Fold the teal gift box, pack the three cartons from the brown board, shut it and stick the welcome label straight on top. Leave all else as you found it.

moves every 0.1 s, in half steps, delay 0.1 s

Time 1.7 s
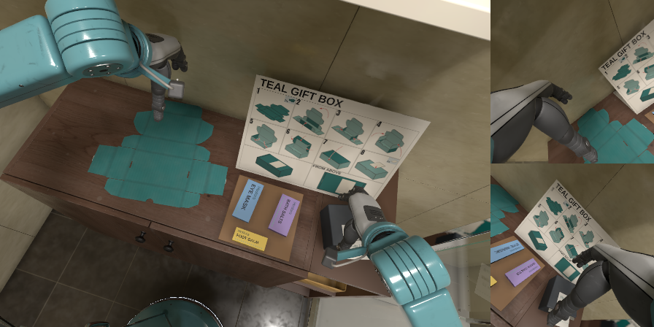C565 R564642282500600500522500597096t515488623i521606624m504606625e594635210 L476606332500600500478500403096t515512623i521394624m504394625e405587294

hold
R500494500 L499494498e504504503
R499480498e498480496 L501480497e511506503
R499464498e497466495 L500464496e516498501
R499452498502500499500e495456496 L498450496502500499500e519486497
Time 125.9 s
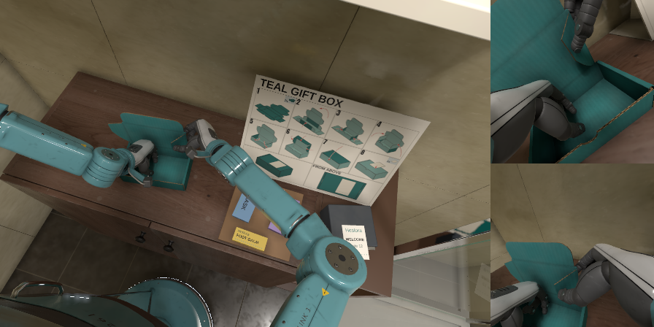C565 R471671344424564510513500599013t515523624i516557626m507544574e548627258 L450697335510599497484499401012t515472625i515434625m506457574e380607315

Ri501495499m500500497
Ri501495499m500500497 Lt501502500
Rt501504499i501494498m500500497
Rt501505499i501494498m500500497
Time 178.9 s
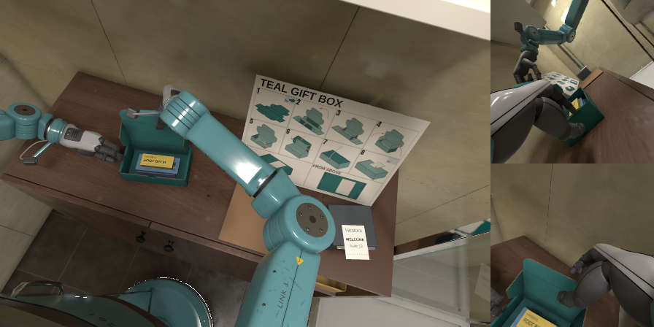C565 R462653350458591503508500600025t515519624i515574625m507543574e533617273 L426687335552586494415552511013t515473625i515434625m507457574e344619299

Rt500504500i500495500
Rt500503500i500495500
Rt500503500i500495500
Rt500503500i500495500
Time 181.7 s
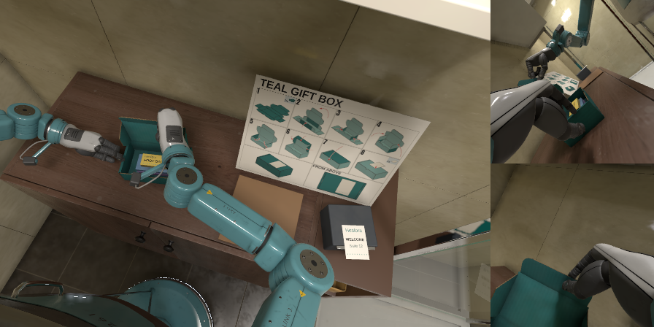C565 R462654345462570561506436577000t516539623i517550625m507544565e538641256 L426687335551586494415552511013t515473625i515434625m507457574e344619299

R500522490532502497500e480548458
R499530488529502496500t502524489m500501499e476546456
R499532491520500498500
R500524497509500499500
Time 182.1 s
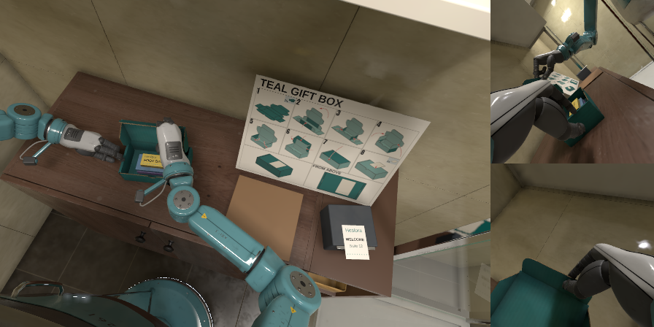C565 R461656343463554576505420559000t516540623i517550625m507544563e535651247 L426687335551586494415552511013t515473625i515434625m507457574e344619299

hold
R501510504
hold
R501520509497500500500t502512496i503486494
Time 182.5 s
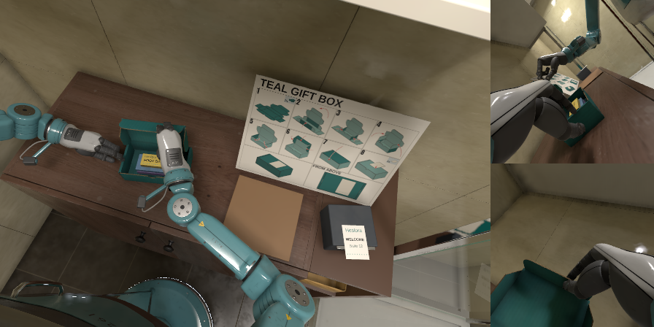C565 R461657342463550578505417556000t515539623i517550625m507545563e533653244 L426687335552586494415552511013t515473625i515434625m507457574e344619299

R504538519493500500500t501500500i500499500
R501542514490500500500t500499500i499501500
R496530495t499500499i496502499
R498522480t500500499i499500499
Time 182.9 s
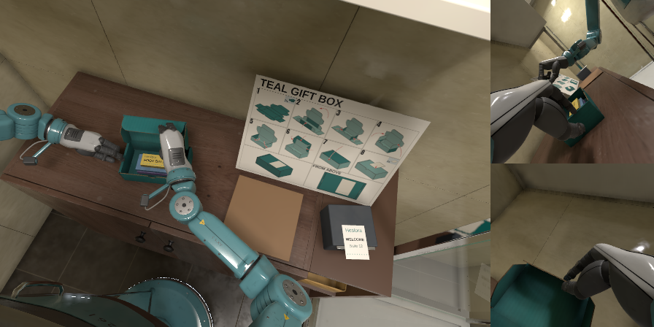C565 R462662344463553577505419558000t514536624i518554626m507545563e532655243 L426687335552586494415552511013t515473625i515434625m507457574e344619299

R498522477t501500499i499503500
R500528483t501495499i498511499m500499504
R499534491t502488500i498519498m500498507
R502530499t501488500i498517495
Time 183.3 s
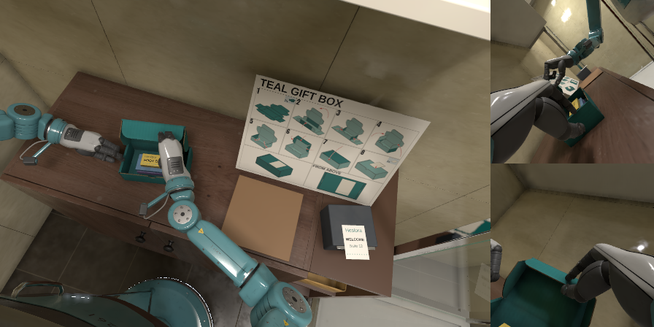C565 R461665339463553576505419558005t514532624i516559627m507544564e532656240 L426687335551586494415552511013t515473625i515434625m507457574e344619299

R501520502t501494500i499514495m500500503 Li502511498
Rt500501500i499508497m500501505
Ri500503499
R501494502i500498501e507494507
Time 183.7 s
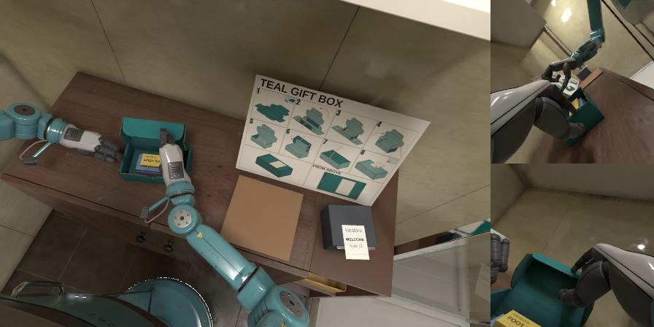C565 R461669339463553576504419559024t515523624i514581622m507543572e531657239 L426687335552586494415552511013t515473625i515434626m507457574e344619299

R500480500i500494502e511490509
R500470503i500492502e510490510
R501466509i500492502e508488514
R493464507493502500500i501493501e509482523 Li501511497
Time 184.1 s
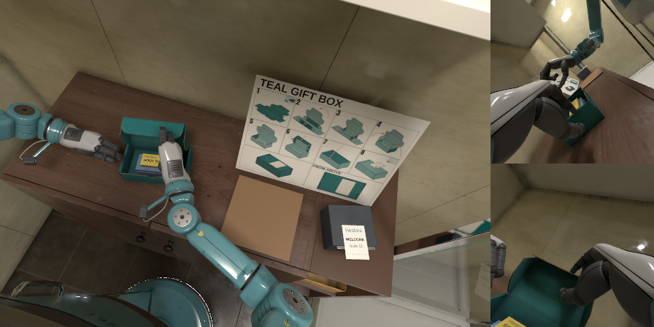C565 R461665339463554576505419559021t515524624i514576624m507544574e533656240 L426687335552586494415552511013t515473625i515434626m507457574e344619299

R478462496478502501500e510472537
R469464488467502502500
R470466489461502501500
R479466498460500499500
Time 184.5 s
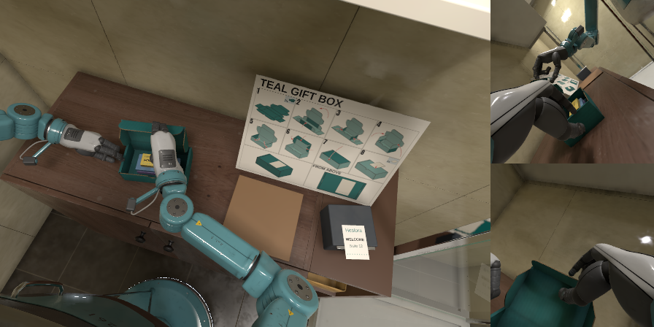C565 R458657338464563569506428569018t515524624i515570625m507544574e534651247 L426687335552585494415552511013t515473625i515434625m507457574e344619299

R489464508460500499500
R496464515463502500500
R498466521463502500500e492440557
R500474527462502498500
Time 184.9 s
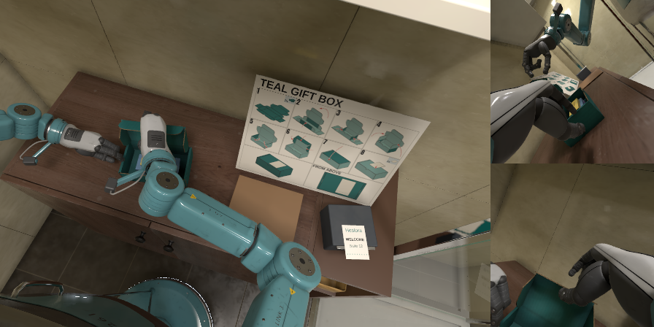C565 R455650338465580549507450587018t515524624i515569625m507544574e534641259 L426687335552586494415552511013t515473625i515434625m507457574e344619299

R502484533462502498500
R503492538460500499500
R503496542462500498500
R502500533470502499500
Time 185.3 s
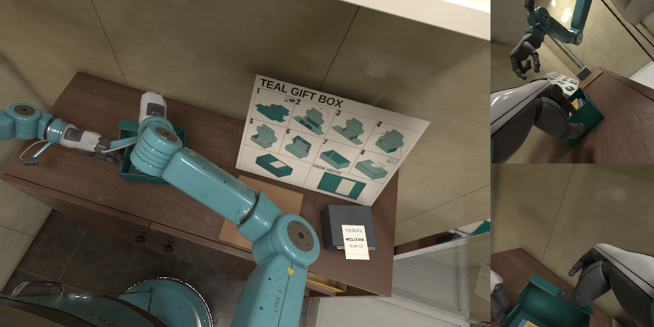C565 R455647343466591524507477597018t515524624i515569625m507544574e530629270 L426687335552586494415552511013t515473625i515434625m507457574e344619299

hold
R501502504
R500500503
hold
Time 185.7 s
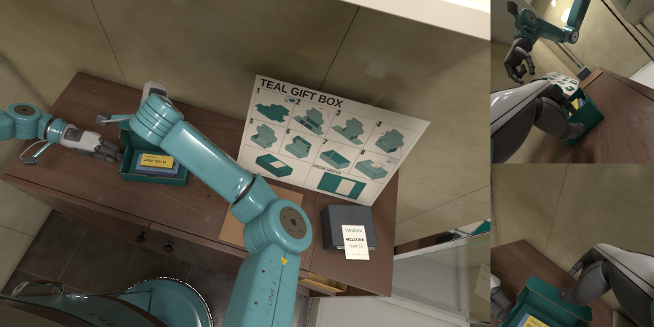C565 R455647347467594512508490599018t515524624i515569625m507544574e526624273 L426687335551586494415552511013t515473625i515434625m507457574e344619299

R499510508496500501500
R501524519488498501500 Li502511498
R500532520484498502500
R500532510486500501500
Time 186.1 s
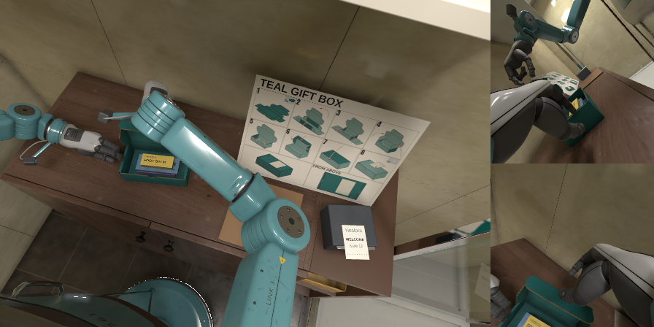C565 R455649348466594508507494600018t515524624i515569625m507544574e524624274 L426687335551586494415552511013t515473625i515434625m507457574e344619299

R499530496486500501500 Li502511497
R499532486486500501500
R498532477491500501500
R497530468496500501500
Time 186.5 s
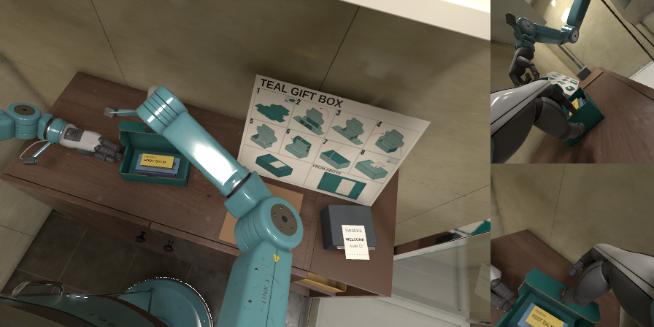C565 R455655348466594498507505600018t515524624i515569625m507544574e522625274 L426687335552586494415552511013t515473625i515434625m507457574e344619299

R498528467
R497528472i500500501e515514487
R498530477
R498530480
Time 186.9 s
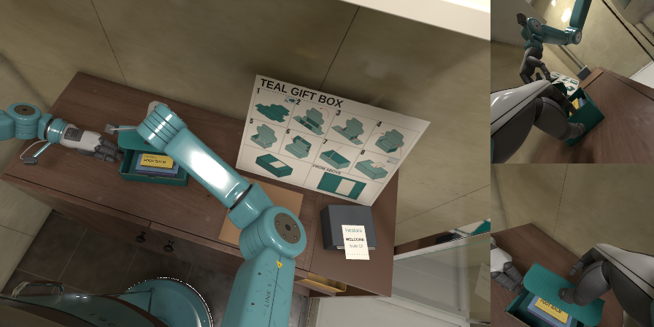C565 R455661341465594496507507600017t516525624i515570625m507544574e525629271 L426687335552586494415552511013t515473625i516434625m507457574e344619299

R499530481504500499500t499499501
R498526484513500498500
R498524484519500499500
R498522484520500498500i500499499
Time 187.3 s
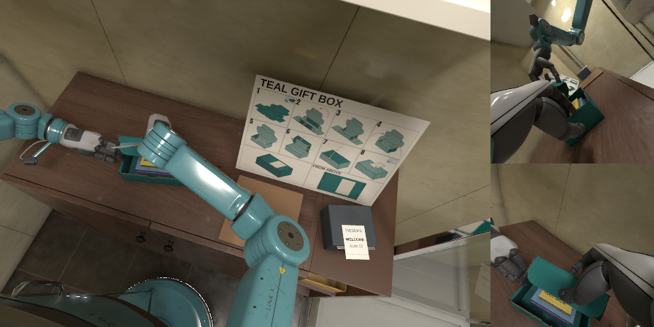C565 R454667336466594500507502600018t515524625i515570626m507544574e527634268 L426687335552585494415552511013t515473625i515434625m507457574e344619299

R500522483522500496500t499501500
R498522484526500498500
R499522486526500498500
R498520487528500497500
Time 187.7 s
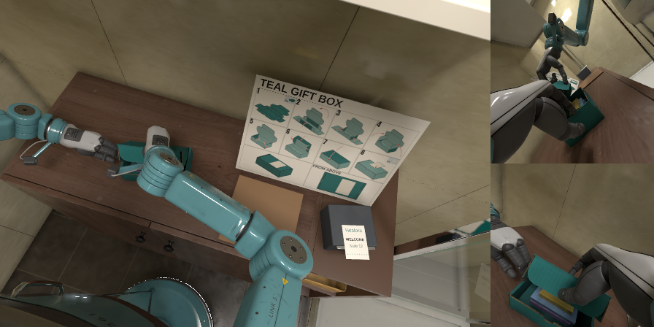C565 R454671333467593519507483598018t515524625i515569625m507544574e530642260 L426687335552586494415552511013t515473625i515434625m507457574e344619299

R499522488528500497500t499501499 Li501511498
R500522490526500498500i499500501m499500501
R499520491524500500500e503524470
R500520493523500498500
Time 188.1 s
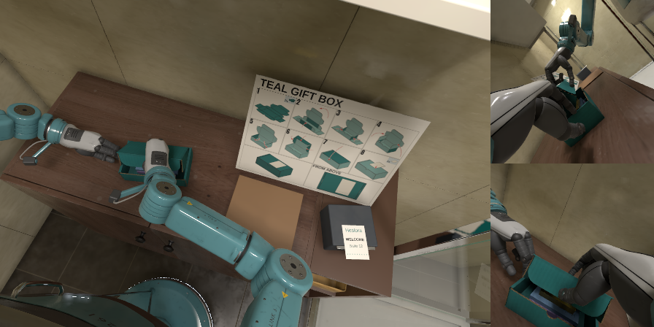C565 R454674330468588534507466594018t515524624i515569625m506544573e531647254 L426687335552586494415552511013t515473625i515434626m507457574e344619299

R501520494523500498500t499502500
R501520494523500498500m500500502
R499520496522500499500 L492504499499498506500i502511497
R500520497520500498500i500499499 L483476500499494506500
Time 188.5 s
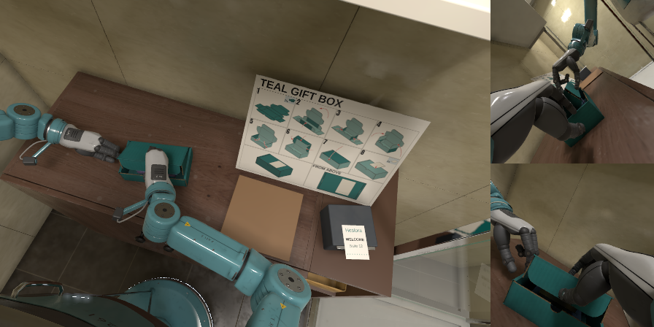C565 R454678329469582549506451587018t515523624i515570626m506543574e531652248 L426687335552586494415552511013t515473625i515434626m507457574e344619299

R500514497509502499500t499502499 L483448507500492510500
R501504494487502502500 L497432517503494518500i499497501
R502500496471500504500m500500499 L512430523503496528500i499491502
R500500497465500503500t501502500i501497499e509472536 L518430529502498533500i499491502
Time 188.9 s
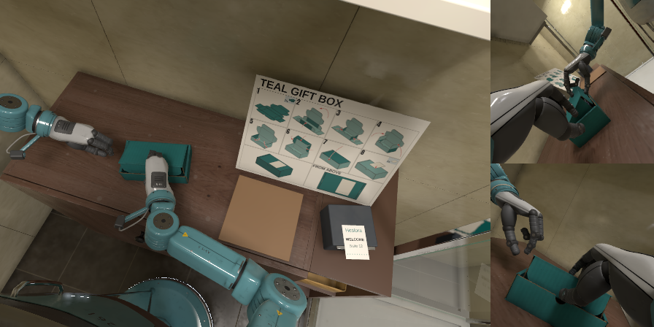C565 R454680328469581550507450586019t514524624i515572625m506543575e531653246 L424676337543590497410543507009t515473625i516441624m507457574e340607299

R501506494467500502500t501504500i501494499m500500498 L518434529503500535500
R499512491468498501500t501505499i501493499m500500497 L516442525502500533500
R500520493474498502500m500500497 L511458519500500524500
R499526496481500501500m500500497 L507480510
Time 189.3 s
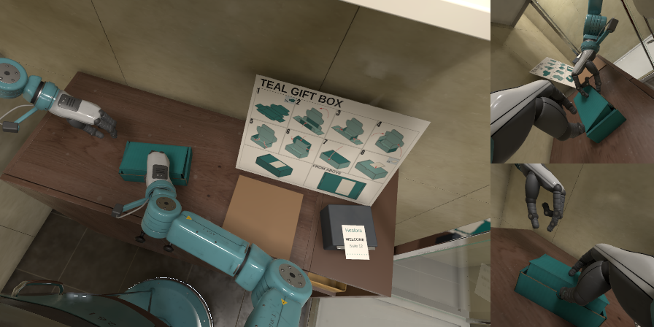C565 R454682326468589531507469595014t515527624i516569625m506543573e532649251 L426664342522598499403522507012t515473625i516435625m507456574e344594304

R499522498487500499500t500504499i500495499m500500497
R499512498493500500500t500503500m500500497
Rt500494502i499504501m500499503
Ri499506501
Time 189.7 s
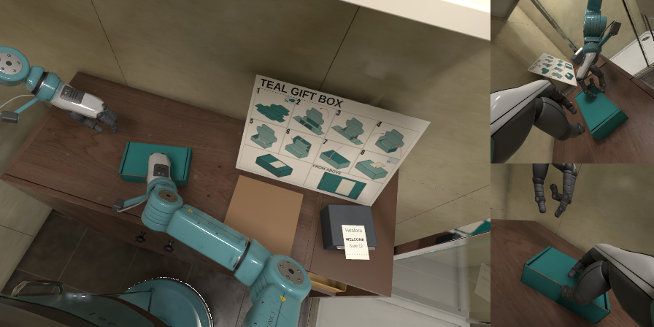C565 R453685325467592522507479598008t515531623i516565624m506543569e531649252 L427662343517599499402517507012t515473625i516434625m507456574e347591305

Ri499506501
Rt500498500i499506501m500501502
hold
Ri499505501
hold
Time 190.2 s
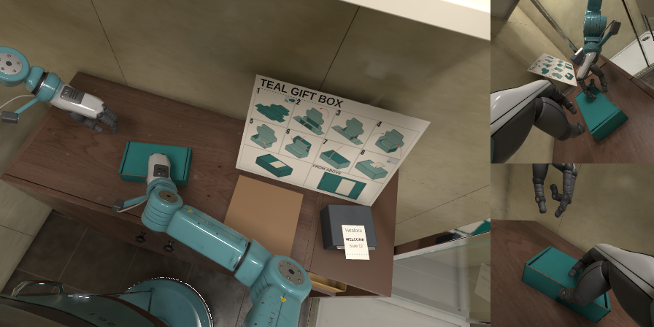C565 R453685324467592522507479598017t515525624i515569625m506543574e531649252 L427662343517598499402517507012t515473625i516434625m507456574e347591305

hold
hold
L499500498
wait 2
L501500502
Ri499503501
hold
R500504503e488520484
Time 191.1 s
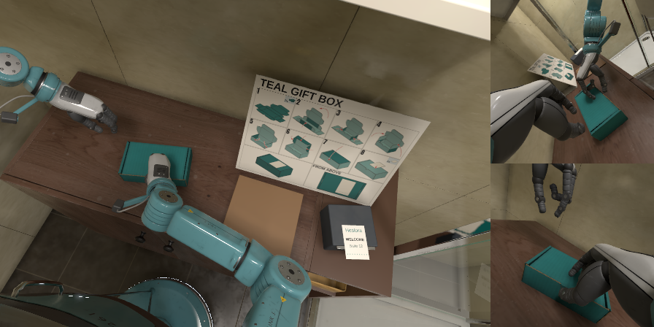C565 R453685324467592522507479598017t515525624i515570625m506543574e531649252 L427662343517598499402517507012t515473625i516434625m507456574e346591305

Re473538466
Re463546455
Ri500502500e459544453
Re454542454
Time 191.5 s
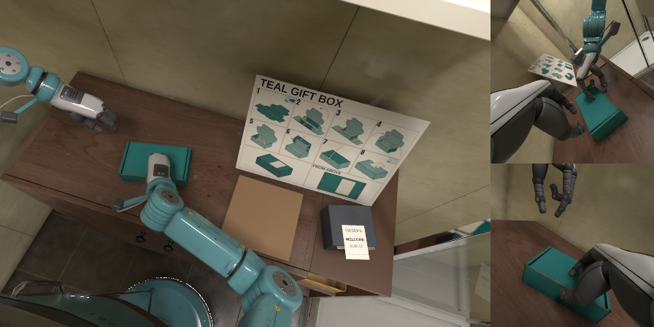C565 R453685325467592522507479598018t515525624i515571626m506543574e526655247 L427661343517598499402517507012t515473625i516434625m507456574e346591305

Ri500499500e448540456
R503484500t500502500i500496500
R503454500t501509498i502489498m500500499
R510436500503500498500t502517496i503481495m500500497
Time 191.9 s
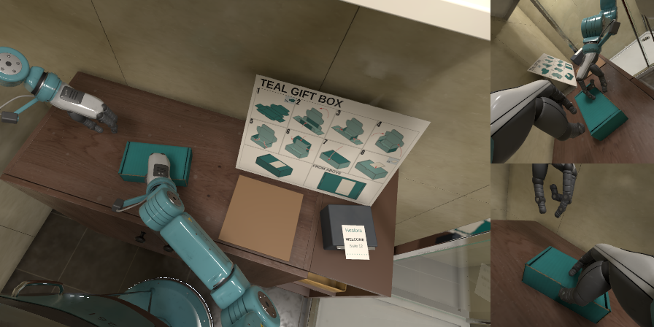C565 R453684324467592521507480598017t515525624i515570626m506543574e518662239 L427662343517598499402517507012t515473625i516434625m507456574e346591305

R522438496506502495500t501518495i502482494m500500497
R547452493510502490500t499495502i498506502m500500502
R572470490514502485500i498513504m500500502
R590482484519504482500m500500502
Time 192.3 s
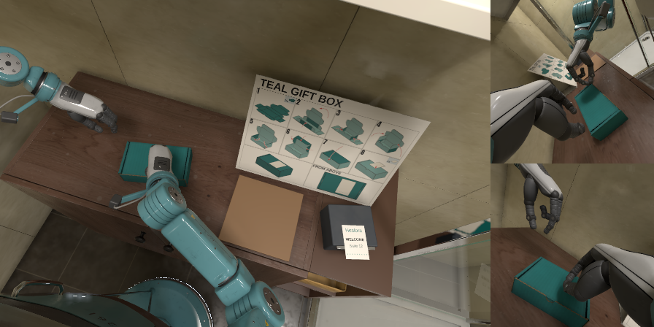C565 R459672324471592526507475597000t516539621i517554622m506543572e521660241 L427662343517598499402517507012t515473625i516434625m507456574e346591305

R599484480523506481500m500500501
R601490472520504483500t500498500
R598496461515504487500
R595502451513504491500
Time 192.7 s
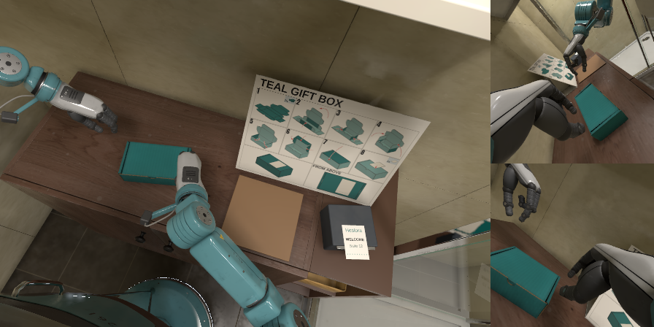C565 R483668319485590542505459591012t515528625i515566626m506543574e540658225 L427662343517598499402517507012t515473625i516434625m507456574e346591305

R595506446513504493500
R593508445511502495500
R592508443511502495500
R592508443511504495500e555434406
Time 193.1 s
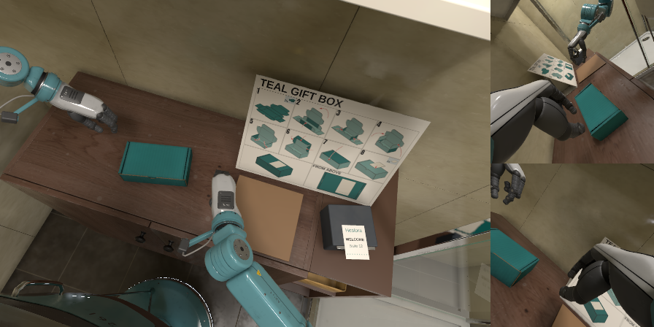C565 R501669309490587549505451587012t515527624i515566626m506543574e552652209 L427662343517598499402517507012t515473625i516434625m507456574e346591305

R591508444511504495500e546426410
R592508446511504492500e533426412
R593508445511504492500
R591508444511504495500
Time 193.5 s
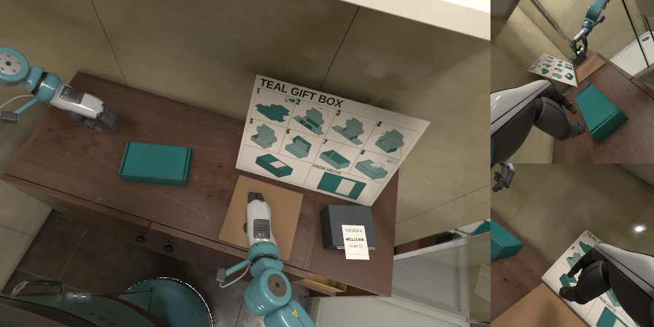C565 R521670297495582556505444583012t515527624i515566626m506543574e562636189 L427662343517598499402517508012t515473625i516434625m507456574e346591305

R589510446511504495500
R591510444511504495500
R595510444511504492500
R597510442511504492500
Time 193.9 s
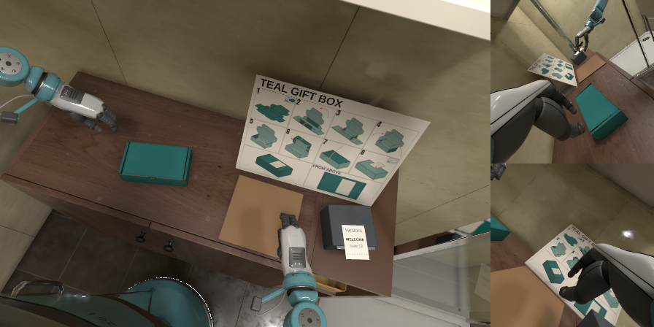C565 R541671286499577563504437577012t515527624i515566626m506543574e557629169 L427662343517598499402517507012t515473625i516434625m507456574e346591305

R597510442510504493500
R594510442510504493500
R592508443511504495500
R587508447511504495500
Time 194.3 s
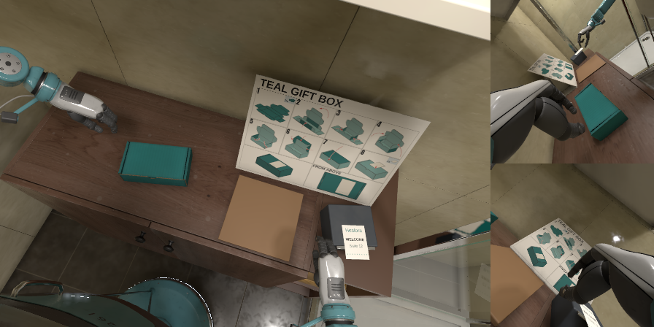C565 R562673274505572569502431572012t515527624i515566626m506543574e537639158 L427662343517598499402517507012t515473625i516434625m507456574e346591305

R582506450511504495500
R570504460509504496500e487526517
R549504472506502495500
R536504479505502496500
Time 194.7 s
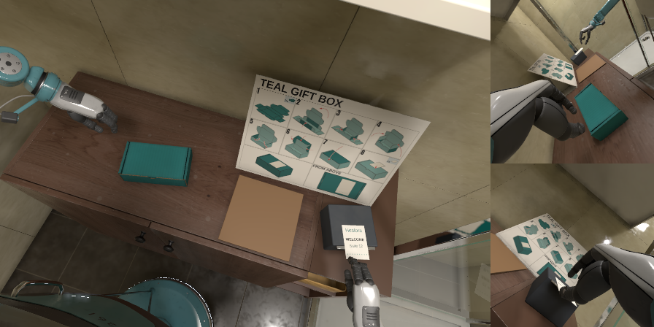C565 R580674263509566574501425566012t515527624i515566626m506543574e531646161 L427662343517598499402517507012t515473625i516434625m507456574e346591305

R535504480
R527502486502502499500
R511500495502500499500
hold
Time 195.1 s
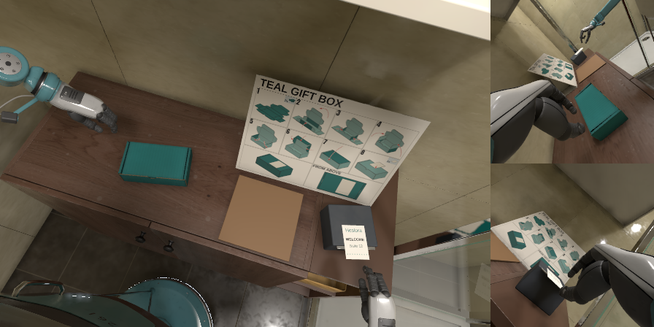C565 R587675259511564576500424564012t515527624i515566626m506543574e531648163 L427662343517598499402517507012t515473625i516434625m507456574e346591305

hold
hold
hold
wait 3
R502516516510500500500
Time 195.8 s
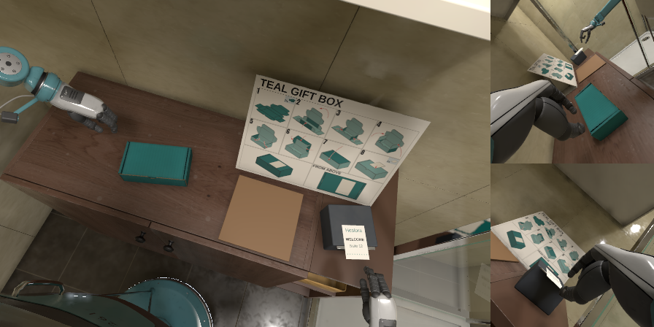C565 R587675259511564576500423564012t515527624i515566626m506543574e531648163 L427662343517598499402517507012t515473625i516434625m507456574e346591305

R502530533517500500500
R500530542517502500500
R500520542512502499500
R502510540
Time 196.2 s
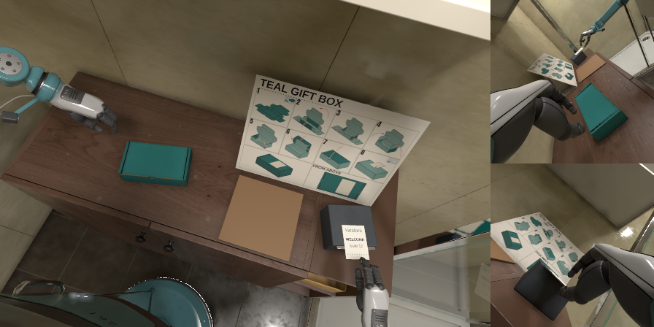C565 R587679266512555583501417556012t515527624i515566626m506543574e530655171 L427662343517599499402517507012t515473625i516434625m507456574e346591305

R500504537
R499502523
hold
hold
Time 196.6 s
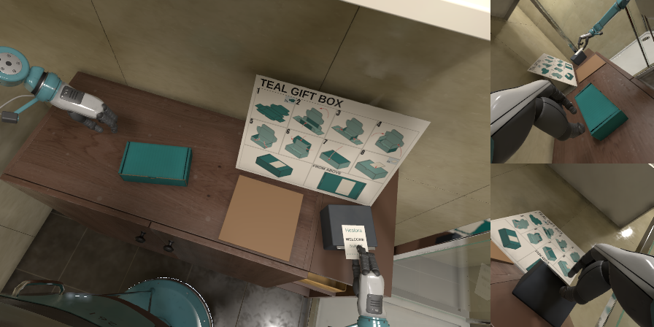C565 R587680272512554583501416555012t515527624i515566626m506543574e531657177 L427662343517599499402517507012t515473625i516434625m507456574e346591305

R502500499
Rt500504500i500497500
Rt500506500i500495500
Ri500495500
Rt500505500i500494500
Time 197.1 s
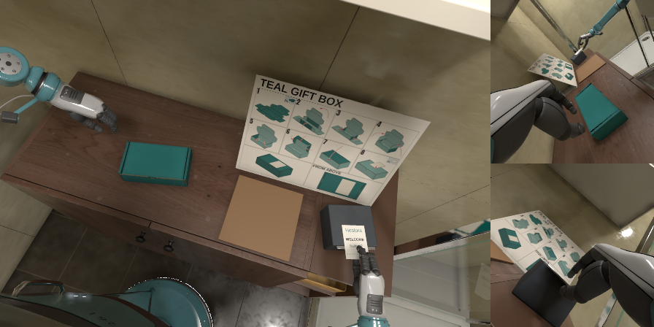C565 R587680272512554583501416555008t515530624i516564626m506543574e531657177 L427662343517598499402517507012t515473625i516434625m507456574e346591305

Rt500504500i501494500
Rt500504500i501494500
Rt500505500i501494500
Rt500505500i501494500
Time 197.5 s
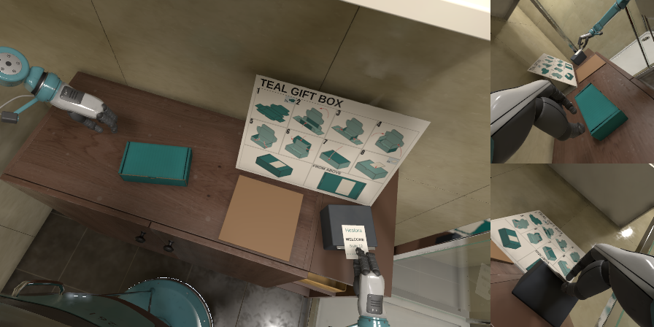C565 R587680272512554583501416555000t515536625i516557626m506543574e531657177 L427662343517598499402517507012t515473625i516434625m507456574e346591305

Rt500505500
Rt500501500i500496499
Rt500505498i500493498m500500499
Rt501509496i502489496m500500497
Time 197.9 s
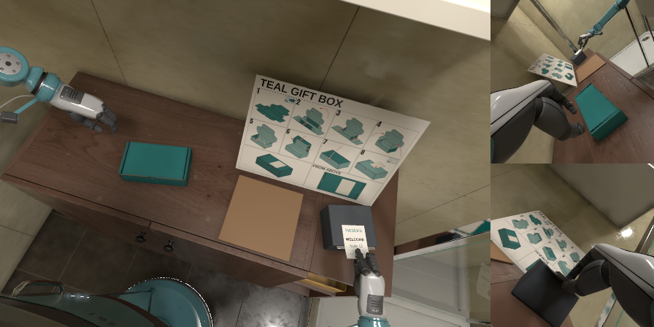C565 R587680272512554583500416555000t515538625i516553626m506543574e531657176 L427662343517598499402517507012t515473625i516434625m507456574e346591305

Rt501511496i502488496
Rm500500497
Rt501509497i502488495m500500497
R500502500m500500497
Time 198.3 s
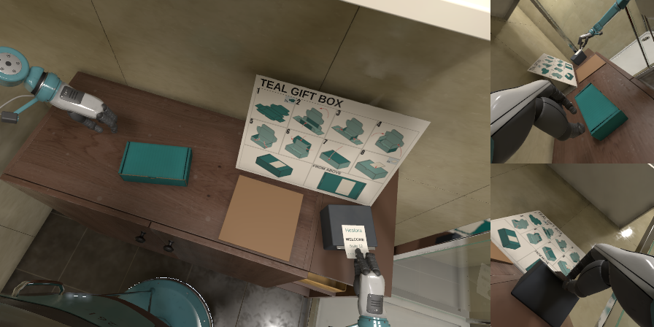C565 R587680272512554583500416554000t515540624i516553626m506543571e531657177 L427662343517598499402517507012t515473625i516434625m507456574e346591305

Rm500500497
Rm500500497
Rm500500497
hold
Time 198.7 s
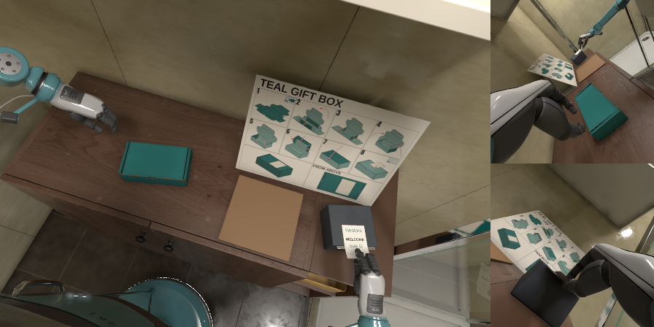C565 R587680272512554583501416554000t516541624i517553626m506543567e531657177 L427662343517598499402517507012t515473625i516434625m507456574e346591305

Rm500500497
hold
hold
R499502478m500501499
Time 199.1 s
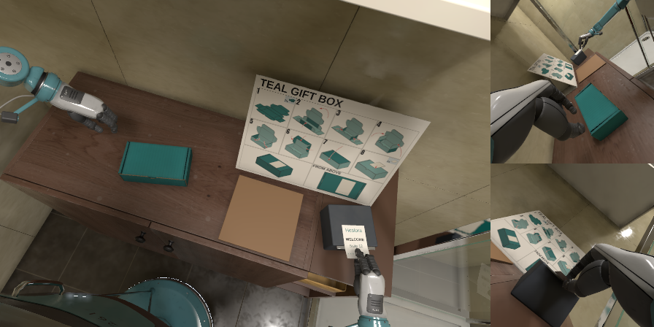C565 R587680272512554583501416554000t516541624i517553626m506543564e531657177 L427662343517598499402517507012t515473625i516434625m507456574e346591305

R498502457
R499498437
R499494434m500501499
R499484441
